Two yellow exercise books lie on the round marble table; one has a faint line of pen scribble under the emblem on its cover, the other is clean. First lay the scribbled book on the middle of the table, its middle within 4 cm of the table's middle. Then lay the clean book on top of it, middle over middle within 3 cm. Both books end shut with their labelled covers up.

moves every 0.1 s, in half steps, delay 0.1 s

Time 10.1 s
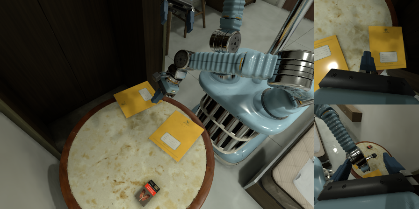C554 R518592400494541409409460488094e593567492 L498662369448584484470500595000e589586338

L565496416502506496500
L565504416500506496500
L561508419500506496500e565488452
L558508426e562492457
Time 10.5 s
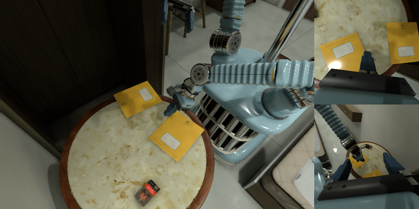C554 R518592400494541409409460488094e592567492 L512662352449585486474500597000e604580326

L544506444501504498500e548494472
L530504463
L516502481
L505498494
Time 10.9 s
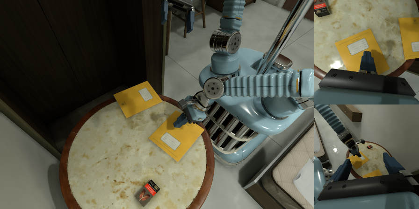C554 R518592400494541409409459488094e592567491 L520664341450586488477500597000e615578320

hold
hold
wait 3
L499498502
hold
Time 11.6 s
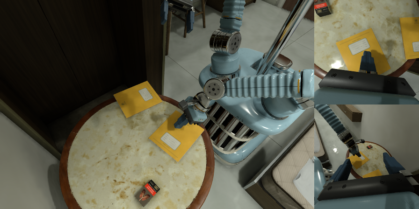C554 R518592400494541409409459488094e592567491 L520664341450586488476500597000e616578320

hold
hold
L501506498
L497520496
L495534497
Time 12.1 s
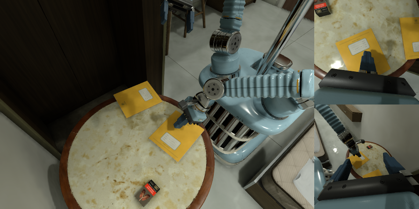C554 R518592400494541409409459488094e593567491 L520665341450586488476500597000e614579319

L493542496
L495540497
L496532498
R502496501 L492520498
